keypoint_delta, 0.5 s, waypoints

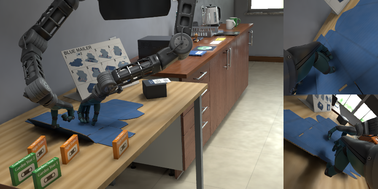R -366 587 1445, 1 100 3, 60 -4 80, 30, tips 16 15 107, 16 77 108, 6 44 74, -10 40 66. L -278 626 1567, -18 97 -17, 72 1 -70, 29, tips 15 -25 124, 21 -70 125, 4 -69 125, -12 -70 122. Base. Camera 644, -2 31 95, 100 7 0

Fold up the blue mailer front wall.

R539492553483492478477505470t498501497i500500500m500500500r500500500 L503520504515497487497501502t499502500i501480502m500500500r500500500 B500500500
